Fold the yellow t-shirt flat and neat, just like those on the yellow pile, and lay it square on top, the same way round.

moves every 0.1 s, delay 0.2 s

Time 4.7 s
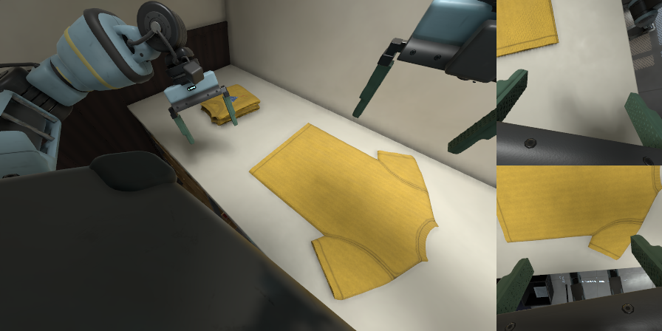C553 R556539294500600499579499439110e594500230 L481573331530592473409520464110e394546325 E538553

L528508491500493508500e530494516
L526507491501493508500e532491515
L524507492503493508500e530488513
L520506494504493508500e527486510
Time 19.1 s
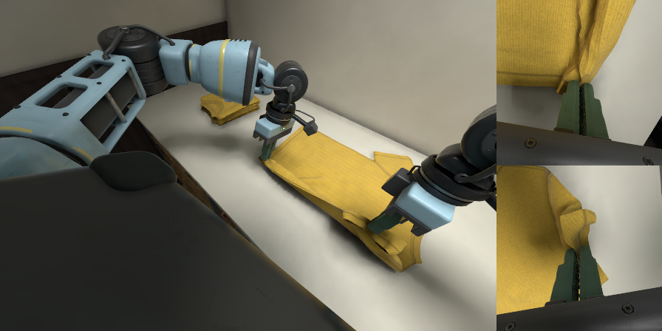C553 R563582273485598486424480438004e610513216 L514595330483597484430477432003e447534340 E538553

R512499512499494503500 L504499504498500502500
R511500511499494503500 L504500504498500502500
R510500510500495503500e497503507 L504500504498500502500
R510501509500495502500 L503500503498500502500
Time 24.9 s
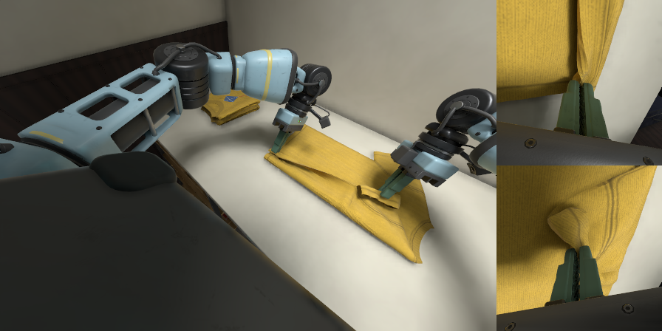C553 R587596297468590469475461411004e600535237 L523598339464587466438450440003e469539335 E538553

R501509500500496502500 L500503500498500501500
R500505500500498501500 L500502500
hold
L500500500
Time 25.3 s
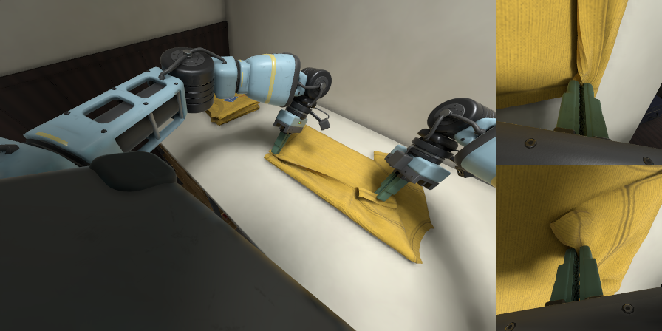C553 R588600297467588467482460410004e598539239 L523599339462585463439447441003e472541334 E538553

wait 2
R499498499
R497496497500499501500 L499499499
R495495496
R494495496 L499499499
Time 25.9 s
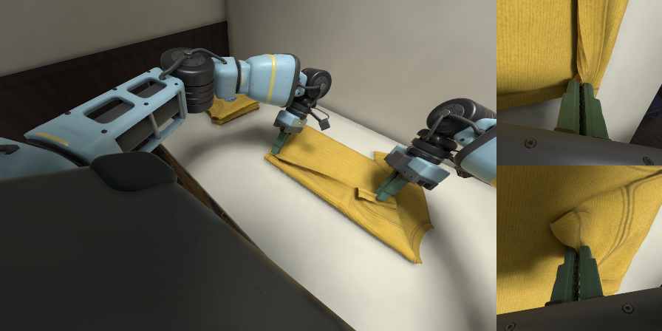C553 R587600297467588467483460410004e598539239 L523600339462585463439447441003e472541334 E538553

R494497496501500500500 L498499499
R495499496 L498499499
R495501495 L498500498
R496503496
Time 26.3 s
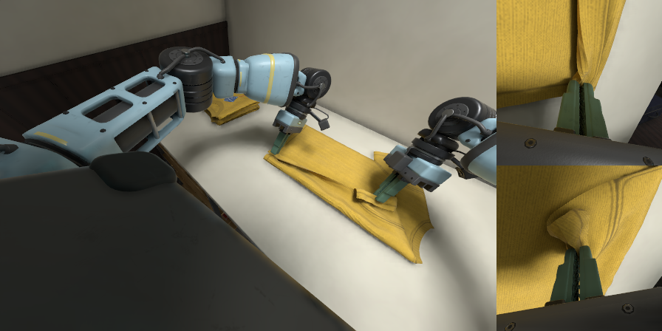C553 R585598295466588467483460410004e600538237 L522599338462585463439447441003e471541335 E538553

R497504496 L499501499
R497504497 L499502499
R498503498
hold
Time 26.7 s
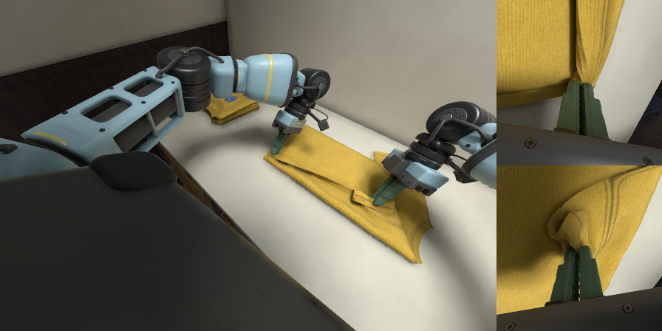C553 R583599293466588468483461410004e602538235 L521599338462585463439447441003e470541335 E538553

hold
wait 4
R499495499500501499500e501493499
R497490497500503498500e504488494
R495486495500504498500
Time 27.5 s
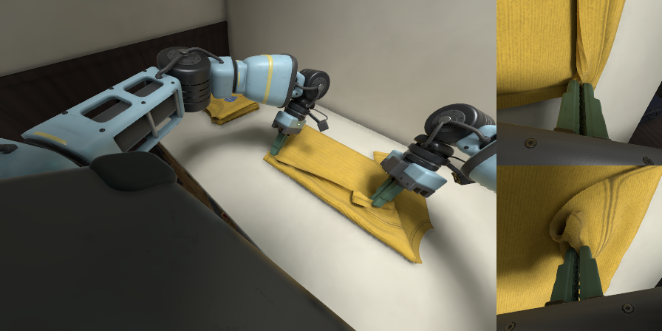C553 R583600293466588467483460410004e603538235 L521600338462585463439447441003e470541335 E538553

R495485494500504497500
R494484494500504497500
R493484493500505496500
R492485492501506496500
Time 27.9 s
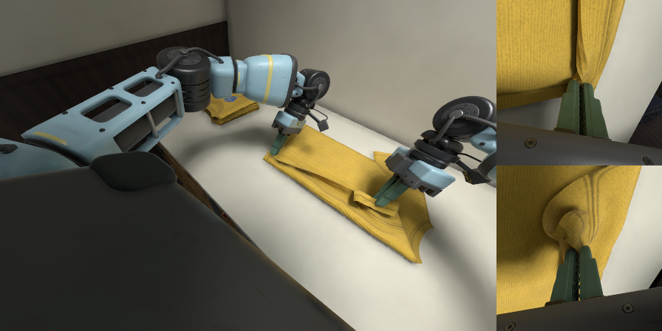C553 R581594291468590469477461411004e605533232 L521599338462585463439447441003e470541335 E538553

R492486491501507495500
R491487490500508495500
R491487490500509495500
R490490490501509495500
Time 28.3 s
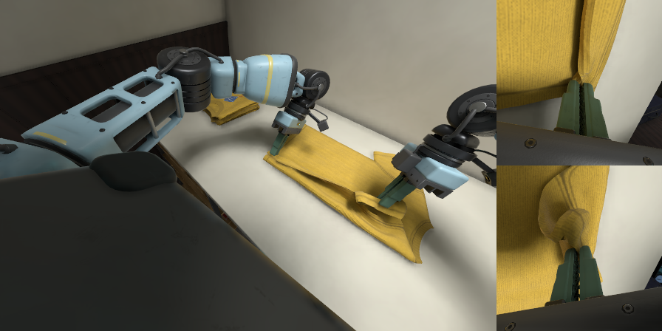C553 R578588288472592473466464413004e607527227 L521600338462585463439447441003e470541335 E538553

R490494490501509495500
R490496490501508495500
R491497491501508495500
R491498492501508496500e501487492
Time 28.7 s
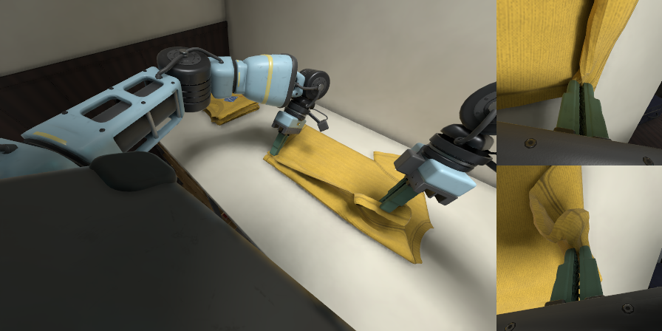C553 R573584283476595478452469418004e610522223 L521600338462585463439447441003e470541335 E538553

R492499492501507497500e500488494
R493499493501506497500e501495496
R494499494501505497500e501497497
hold
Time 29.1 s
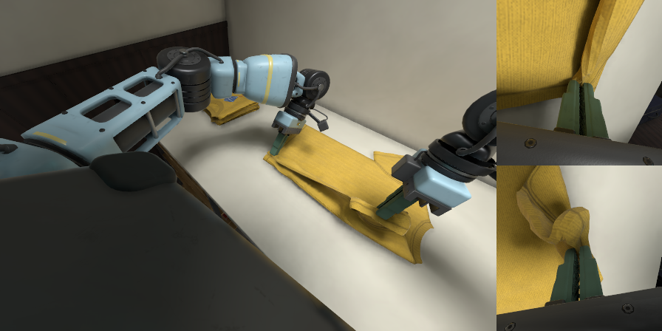C553 R569583279480596482441473424004e610517220 L521599338462585463439447441003e470541335 E538553

R499500499
hold
hold
hold
hold
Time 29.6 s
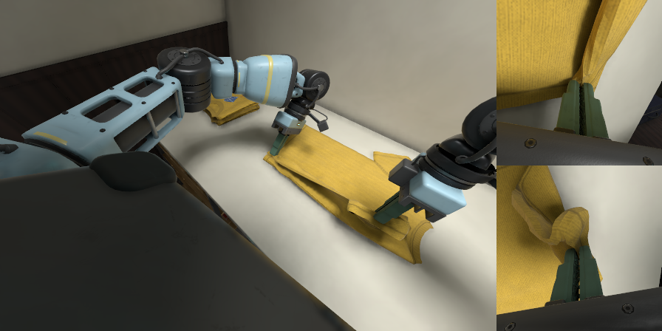C553 R568583278482597483437476426004e611516219 L521600338462585463439447441003e470541335 E538553

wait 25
R499501498500503499500
R497501497500506498500
R496502496501507497500
R495502495501508496500
R495503495501510496500
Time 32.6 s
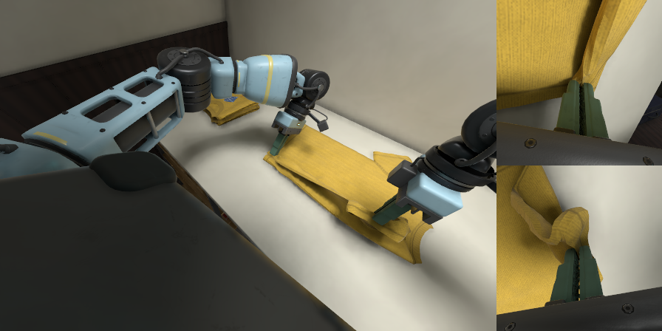C553 R567583277483597485432477430004e611516218 L521600338462585463439447441003e470541335 E538553

R495503494500510496500
R495502494500510496500
R495502495501509497500
R496502496501508497500
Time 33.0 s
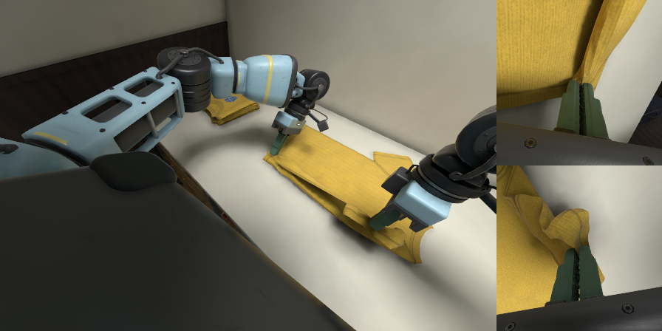C553 R565584274487598488422482440004e611514217 L521600338462585463439447441003e470541335 E538553

R497502496501506498500
R499501498500503499500
R500500499
hold
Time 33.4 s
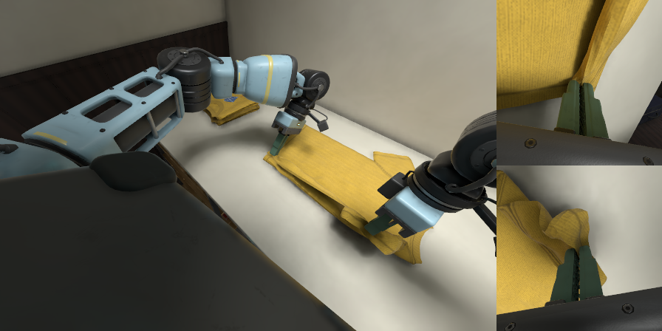C553 R563585273490599490415486448004e610512216 L521600338462585463439447441003e470541335 E538553

hold
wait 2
R497501497501502499500e498494499 L498496498502500499500
R493501494501504498500 L496493496503500497500
R489501492502505497500 L493491493504500495500
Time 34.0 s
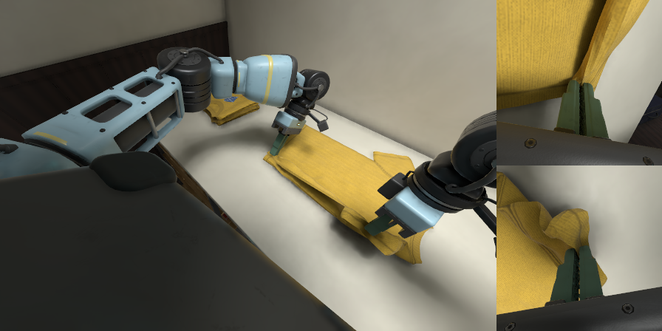C553 R563585272490599490415486449004e610512216 L521600337462585463439447441003e470541335 E538553

R488503491502505497500 L492491492505500494500e476486506
R488505490502505498500 L492494491506500493500e475489506
R488506490502506498500 L492498490507500493500e475493505
R489507490501506498500 L491500490507500493500
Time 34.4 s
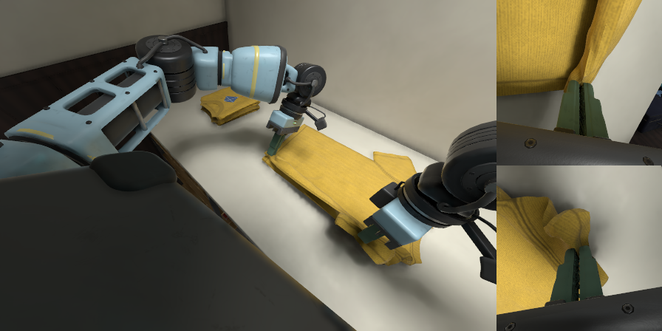C553 R558587269494600493411491455004e609509216 L518596335469590470435457437003e462537338 E538553

R489506491501505499500 L491499490506500493500
R491507492501504499500 L492501491505500494500
R494507494501504499500 L494501493505500495500
R497504497 L496500496
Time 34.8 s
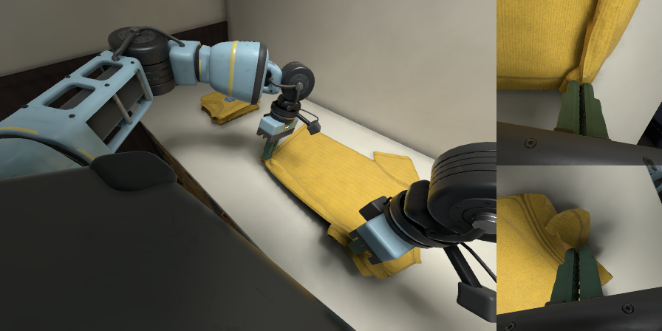C553 R553589265496600496408494462004e608507217 L515596330479596480431471434003e451534339 E538553

L498500499501500499500
R500500500 L500500500
hold
hold
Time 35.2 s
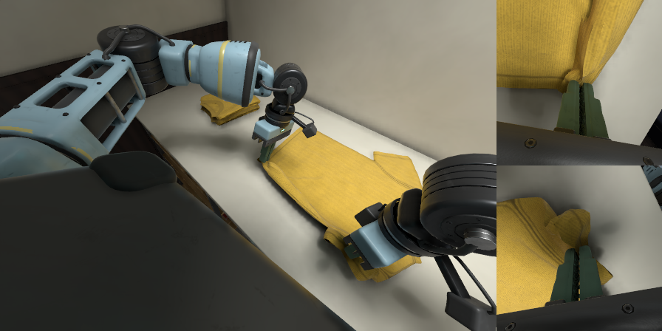C553 R552591263496600497407495464004e607507217 L513596329482597483430476432003e446534340 E538553

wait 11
R502498502499499501500
R505496505498497502500 L501500501499500501500
R507495506498495502500
R508494507498495502500 L501500501499500501500
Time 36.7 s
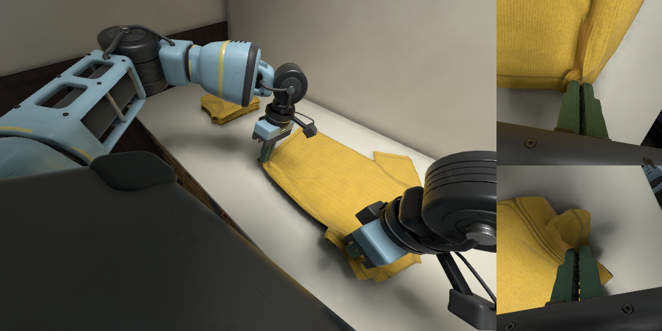C553 R553590264495600496407494463004e608507217 L513596329482597483430476433003e447534340 E538553

R508493508498495503500 L501499502498500502500
R508494508498495503500 L502499502498500502500
R510495509497494503500 L502500502498500502500
R510495510497493504500 L502500502
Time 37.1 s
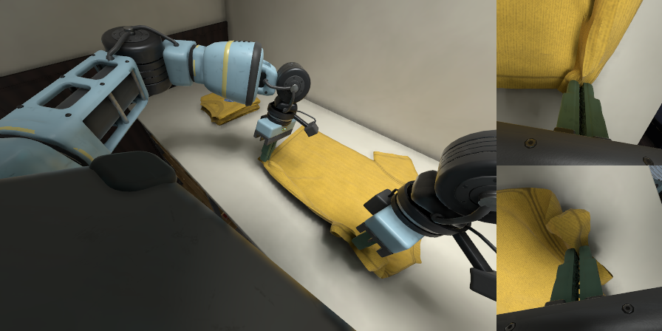C553 R556587267491599492411489456004e609509216 L514596329480596481431472433003e448534340 E538553

R510496510497493505500 L502500502498500502500
R511496510497493505500 L502500502497499503500
R512497511497492505500 L502500503497500503500
R512497511498492505500e499507506 L502499503497500503500
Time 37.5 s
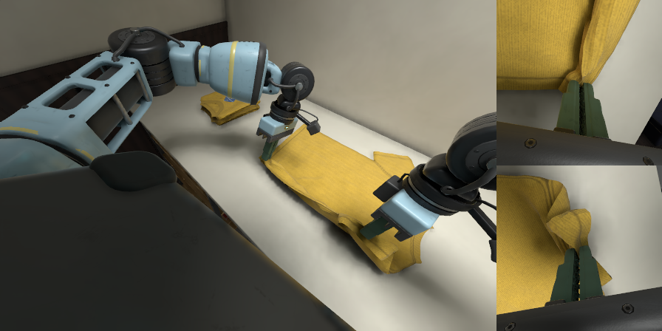C553 R561585271486598486417481448004e610512217 L515596330477595477432468434003e451534340 E538553

R512498511498492506500e498506507 L503499503497500503500
R512498511497491506500 L503500503497500503500
R512500511497491506500 L503500503497500504500
R511501511498491507500 L503500504497500504500
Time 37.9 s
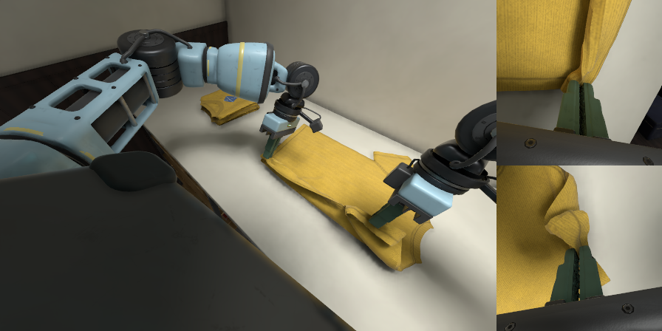C553 R566584276480596480426472439004e610515219 L516595331472592473434461436003e454535339 E538553

R510503511498491507500 L504501504496500504500
R511504510498491507500 L504501503496500504500
R510506510498491507500 L504502503497500503500
R510507510498491507500 L503501504497500503500
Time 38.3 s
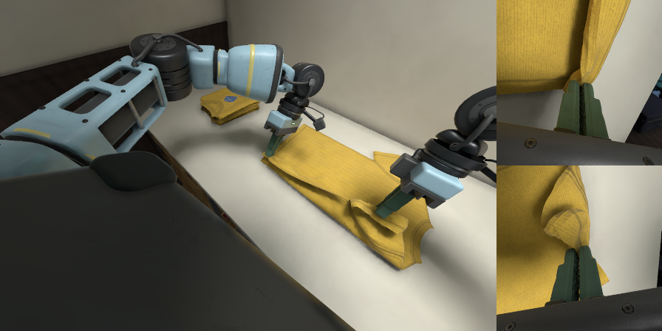C553 R571584281473593474439462431004e609521223 L517595333467589468437454438003e459536338 E538553

R509507509499491507500 L503501504497500504500
R509508508499492508500 L503502504497500504500
R509509508499492507500 L503503503496501503500e513500496
R508510508499493507500 L502502503496500503500
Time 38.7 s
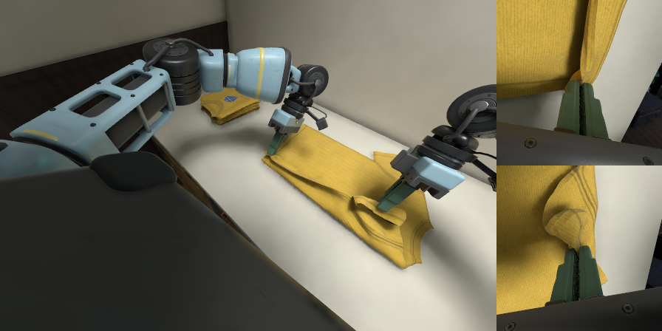C553 R575587285466588467454454424004e607527228 L519596335463585464439448440003e465538337 E538553

R506510507498493507500 L502502503497500503500e513499496
R506510505498493507500 L502503503497500504500
R506510505499495506500 L503502502497500503500e513500495
R505510504499496505500 L503503502498500503500
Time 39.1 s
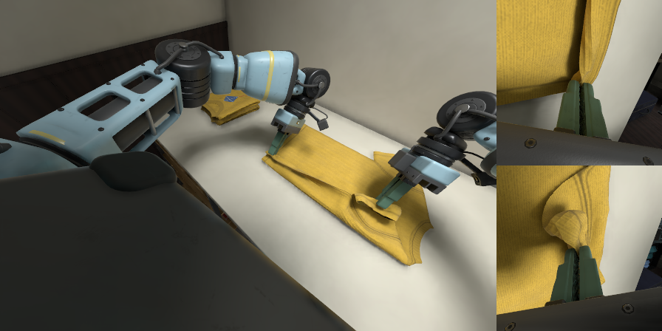C553 R579592288460583461468448421004e604533233 L520597336458581459442442443003e470538335 E538553

R504509504498496505500 L502502502498500503500e512500495
R503509504498496505500 L501503502497500503500e512499494
R503508503499497505500 L501502502498500502500
R502508502499497504500 L502502502498500502500
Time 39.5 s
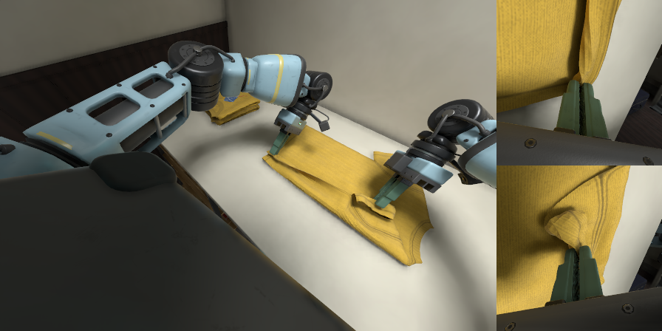C553 R581596290456579457477444421004e600539238 L521598337455578456445437446003e476539333 E538553

R501507501499497503500 L502503501498500502500
R501506501499498503500 L501503501499500502500
hold
R501501500
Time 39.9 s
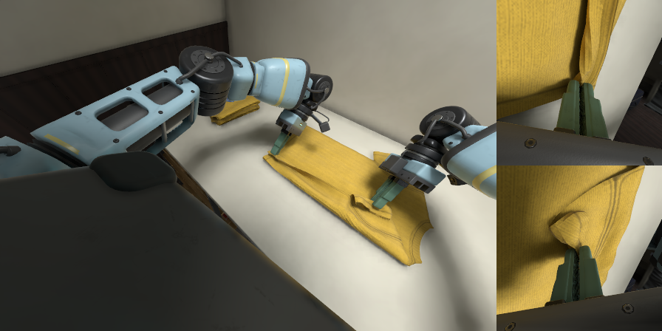C553 R582599291453575454484441421004e596543242 L522599337453575454447434448003e480540331 E538553

L500500500499501500500
hold
L500500500500500500500
hold
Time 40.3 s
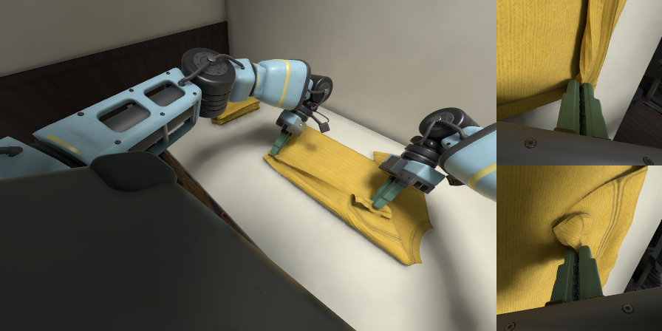C553 R582600291452575454485441421004e595544242 L522600338452574453446433449003e481541330 E538553

hold
R500500500500500500517 L500500500500500500517
hold
hold
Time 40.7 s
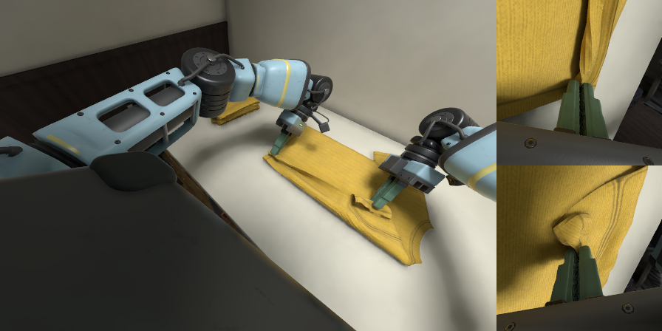C553 R582600291452575454485441421004e595544242 L521599338452574453447433448003e481541330 E538553

hold
L501500500
hold
hold
R500500501 L500499500
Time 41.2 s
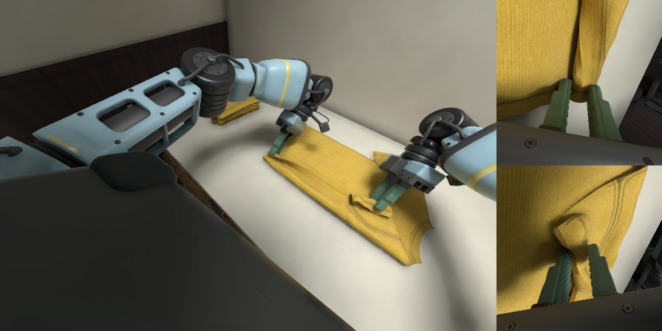C553 R582600291452575454485441421021e595544242 L522599338452574453447433448020e481541330 E538553

R500499501499499501500
R501499501 L501499501
R501499501500500500500 L501499501
R502499501 L501499501
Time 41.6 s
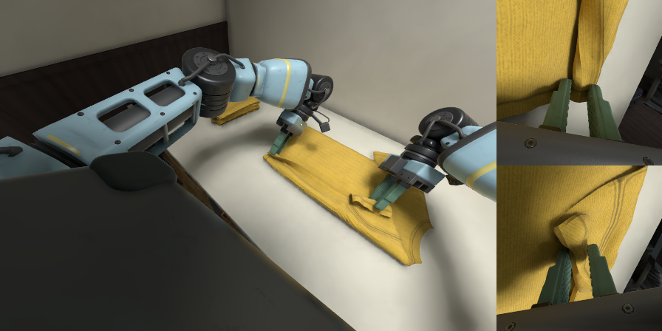C553 R582599292452574453486440421021e593544243 L522599338452574454447433448020e481541330 E538553

R502499502501500499500 L501498501
R502499503503500498500 L502498502502500498500
R503498504504500497500 L504498504503500497500
R505497505504500496500 L505498505503500497500
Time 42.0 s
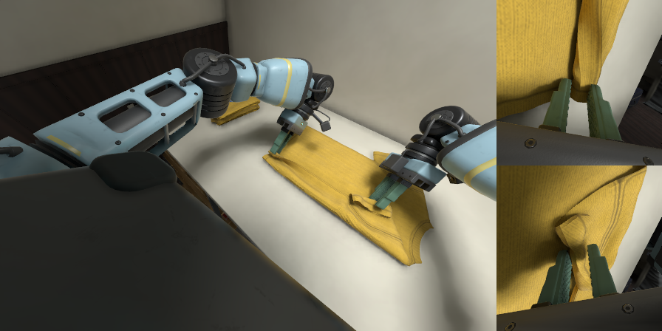C553 R583599292452574453486441421021e593544244 L522599338452574453447433448020e482541330 E538553

R506497507504500495500 L507498506503500497500
R507497508504500495500 L507497507503500497500
R506497507505500496500 L507497507504500496500
R506497508506500495500 L507497507505500495500
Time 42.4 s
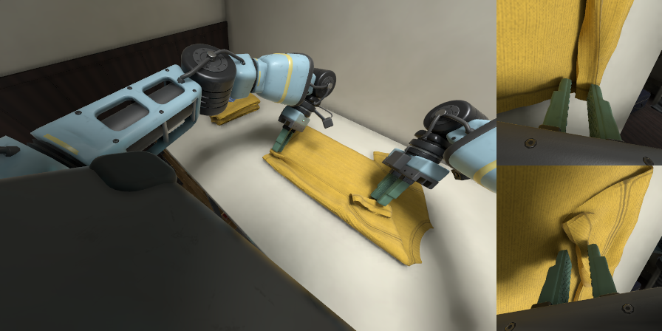C553 R585598295457580458482447417021e594542243 L524598340456579457444438445020e482539330 E538553

R507496508507500493500 L507496507506500494500
R508495509508500492500 L507495508506500493500
R508494509508500491500 L508495508506500493500
R508493509508500492500 L508494507506500493500
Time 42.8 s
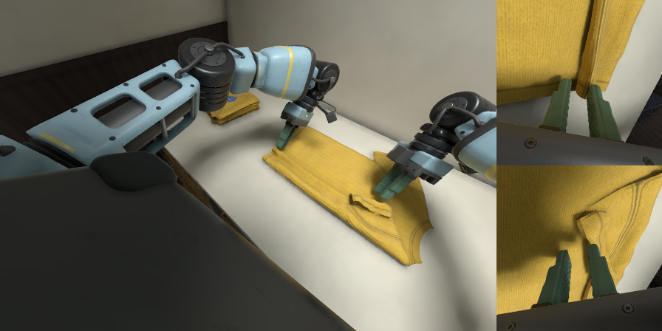C553 R587597298464587465478456413021e596538242 L528596343461585463439447441020e481536330 E538553

R508494509508500493500 L507494507506500494500
R507493509507500493500 L507494507506500494500
R506493508506500493500 L507494506505500495500
R506494507506500494500 L505494506504499496500
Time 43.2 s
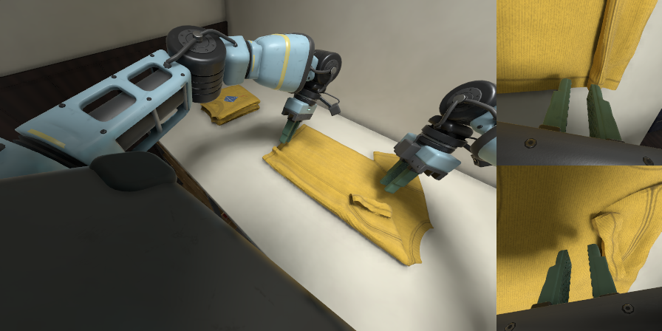C553 R591594302475594476474470408021e599533239 L531594347470591471435459437020e478533332 E538553

R506495506505500496500 L505495505504500496500
R504497504503500497500 L503497503
R500499502501500499500 L501499501501500499500
hold
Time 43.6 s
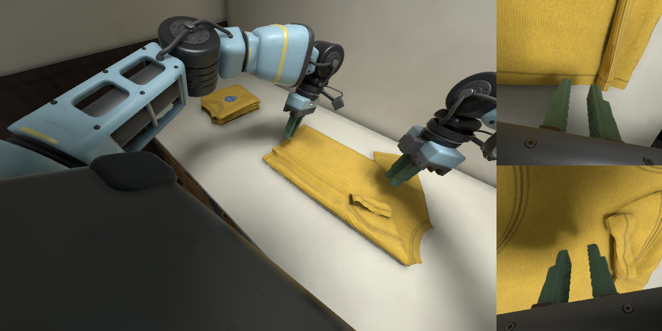C553 R594591305484597484471480406021e600530237 L533591349477595478432468434020e476530332 E538553

R500500500
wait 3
R500500499
hold
hold
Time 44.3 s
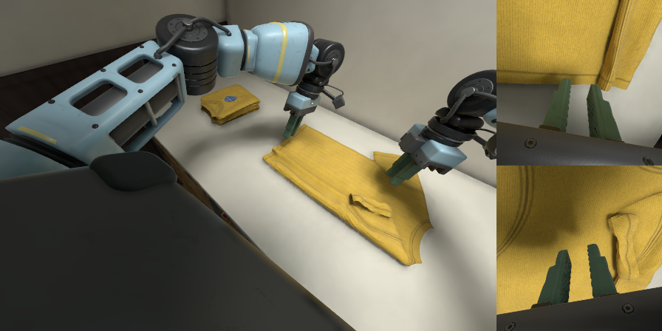C553 R594591305485598485471481406021e600530237 L534591350478595478432469434020e475529332 E538553

hold
R496500495502500498492e506491493 L497501497501500499492
R491501489503501497500 L493501494503500497500
R488500484504501496494 L490500493504500496495
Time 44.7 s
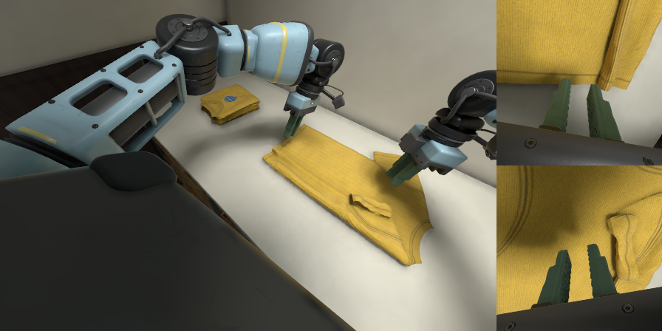C553 R594591305485598485471482406020e600529237 L534591349478595479432469434019e475529332 E538553

R486500483505500495500 L490499492504500495500
R485500483505500495497 L489501492504500495497
R485501482505501494500 L489501491505500495500
R486500482506501494500 L489501492506500494500
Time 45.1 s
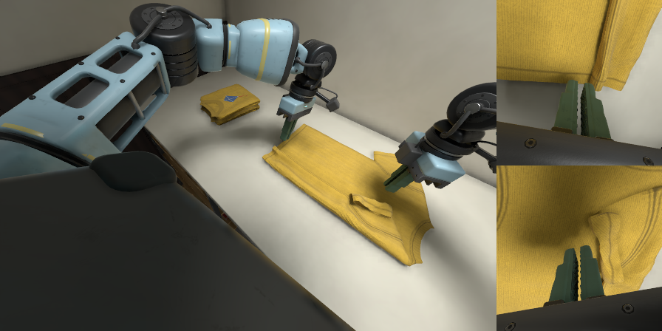C553 R588591298492599492470490405000e606524229 L529591346484598485430478432000e466527336 E538553

R486500483507500494500 L489501492505500494500e476491503
R487500484507500494500 L490502493505500494500e478492502
R490501486507501493500 L492502495506500494500e479496502
R493502489506501494500 L493503495505500495500
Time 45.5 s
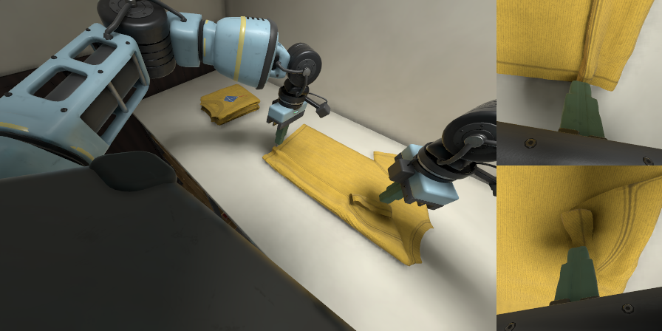C553 R582591291502600502468503405000e610519221 L525592343493599493428490431000e455524338 E538553

R494501492505500495500 L495503496504500495500
R495504493503500496500 L496505496503500497500
R496504494503500497500 L496504497502500498500
R497506494502500498500 L496505497502500498500
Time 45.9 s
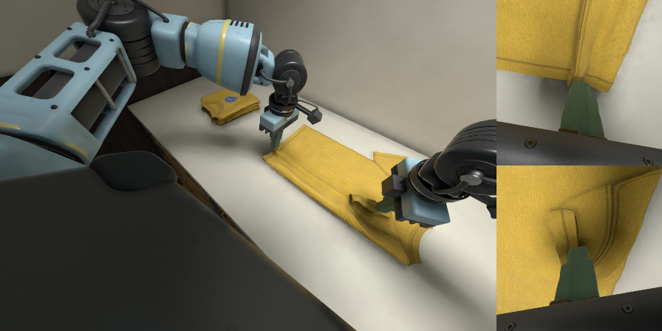C553 R579593286511599511468514406000e611516217 L522594341501600500428501431000e447523339 E538553

R497508495502500498500 L496506497501500498500
R498509496502500498500 L497507498501500498500
R498509497502500498500 L498507499
R499509498502500498500 L499507499502500499500
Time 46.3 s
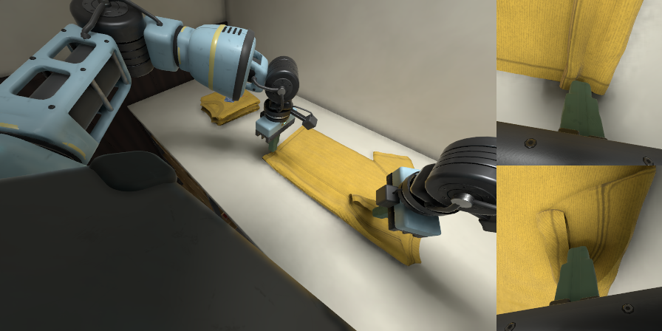C553 R577596284515598515469519407000e612516217 L520596340504600503428505431000e444524339 E538553

R499509498501500498500 L499507499
R500507499501500498500 L500506499501500499500
R500506500 L500505499501500499500
hold
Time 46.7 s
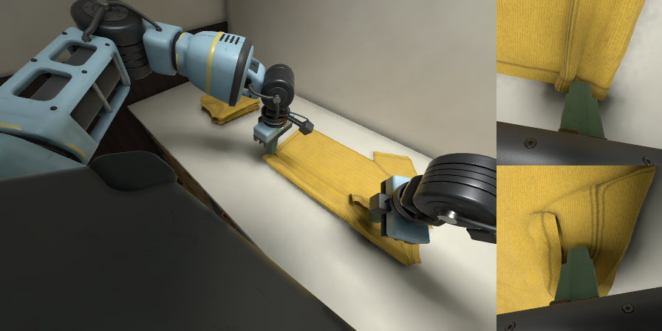C553 R577599283518597517469522407000e612517217 L520599339505600505428507431000e443525339 E538553

R500501500501500500500
hold
hold
R501501500500500499500 L501500501
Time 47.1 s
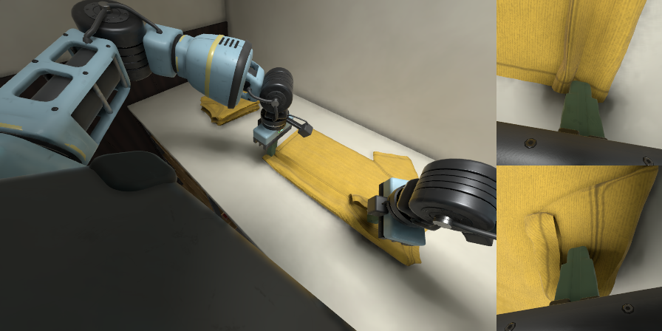C553 R577601283519597518470523408000e612518218 L520600339506600506428508431000e442526339 E538553

L501501502
R501501501501500499500
R501502502502500498500 L501501501
R501502503502500498500 L502501501
